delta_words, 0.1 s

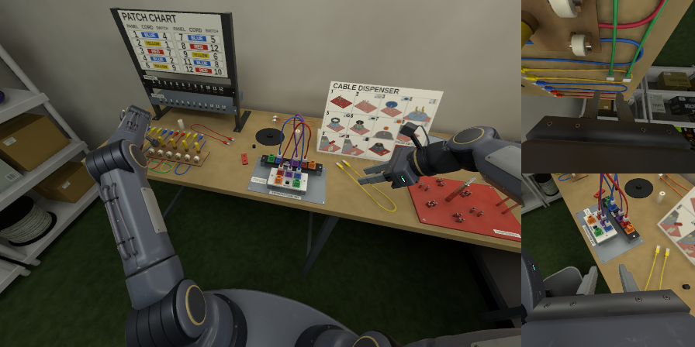R 306 414 378, -51 77 39, 61 1 79, 40. L -569 526 652, -64 74 22, -32 1 -95, 28. Base. Camera 594, 0 73 68, 100 0 0

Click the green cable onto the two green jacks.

R right 0 open 1 L left 2 down 19 away 2 tipleft 1 B500500500
